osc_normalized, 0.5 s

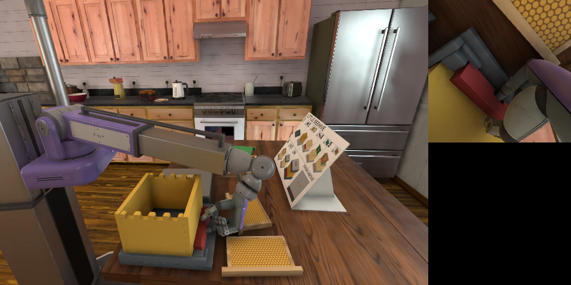R 557 -358 44, -96 -18 -22, 24 -11 -96, 13, tips 15 25 122, 15 71 123, 6 36 87, -9 32 78, -18 32 70. Base. Camera 540 -850 494, 8 93 -37, 99 -10 -3

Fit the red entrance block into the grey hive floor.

[0.063, -0.012, 0.051, 0.000, 0.000, 0.000, 0.60, 0.000, 0.000, 0.000, -0.003, -0.007, 0.002, 0.000, 0.000, 0.000, 0.000, 0.000, 0.000, 0.000, 0.000, 0.000, 0.000, 0.000, 0.000]
